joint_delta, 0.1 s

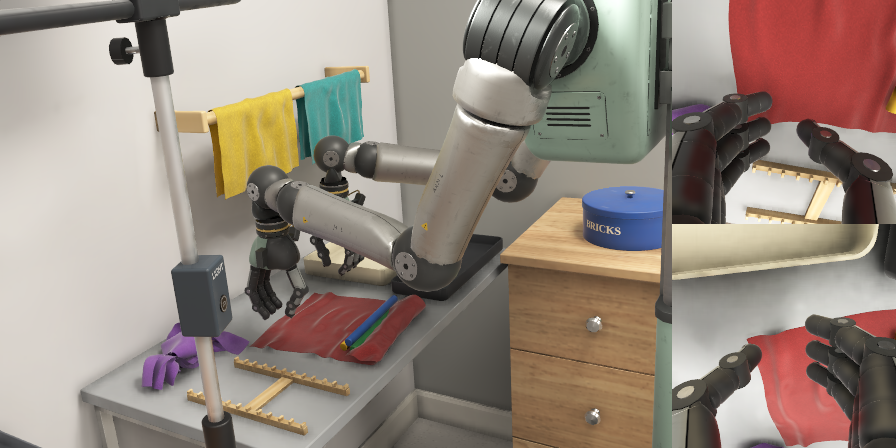R joints 27 -7 -7 75 -21 -99 -150, 613 -105 835, 5 1 -100, -100 2 -5, 36, tips 0 -28 145, 23 26 147, 0 26 147, -23 26 147. L joints 22 -4 -12 82 1 -102 19, 588 127 834, 4 0 -100, -99 -13 -4, 21, tips 0 20 145, 23 -19 147, 0 -19 147, -23 -19 147. Torso joints 802. Base. Camera -245 1092 1393, 55 -78 -31, -83 -55 -9

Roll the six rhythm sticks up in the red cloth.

R506501484489527505543499t500500500i500500500m500500500r500500500 L507503490488527504542514t500508500i500493500m500493500r500493500 B500500500
